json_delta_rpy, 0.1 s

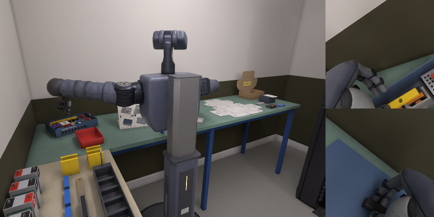R 677 -462 20, 0 0 -100, 100 5 0, 11, tips 15 33 124, 24 59 125, 6 59 125, -10 41 63, -21 39 57. L 637 511 100, 2 1 -100, -92 -39 -2, 19, tips 15 -29 124, 24 -64 125, 6 -64 125, -10 -40 66, -22 -39 59. Base. Camera -809 431 547, 86 -40 -31, -42 -91 1

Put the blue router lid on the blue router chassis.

{"right": {"position": {"x": -0.6, "y": -0.2, "z": 15.3}, "rotation": {"roll": 0.0, "pitch": 0.2, "yaw": 0.0}, "grip": 0.00}}
